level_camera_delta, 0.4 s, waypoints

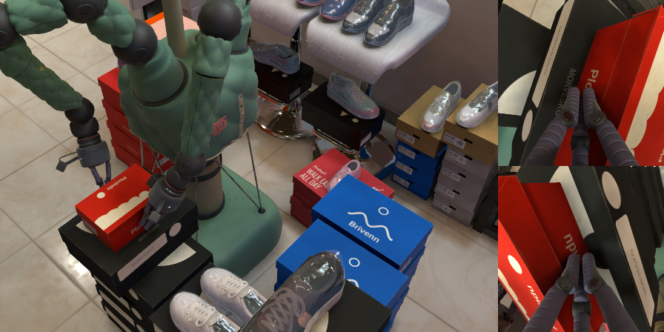R -419 1167 997, 23 82 -52, -74 50 46, 6. L -292 1164 887, -56 82 -15, -79 -58 -19, 6. Camera 1807, -1 73 69, 100 1 0

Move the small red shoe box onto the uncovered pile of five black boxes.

R493493507499498498502 L509494496502500501502
